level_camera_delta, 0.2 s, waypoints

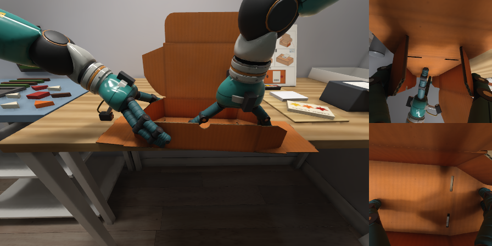R 108 197 278, 0 98 22, 100 -1 6, 126, tips 0 -97 130, 12 92 135, -12 97 132. L -47 166 280, 79 62 4, -3 -2 100, 126, tips 0 84 141, 12 -70 145, -12 -79 144. Base. Head 0 32. Camera 999, 0 53 85, 100 0 0

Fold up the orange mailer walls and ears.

R502514497499497500500t500504503i500501500m500495503 L508502502501517500499t500498500i500506502m500499500 B500500500
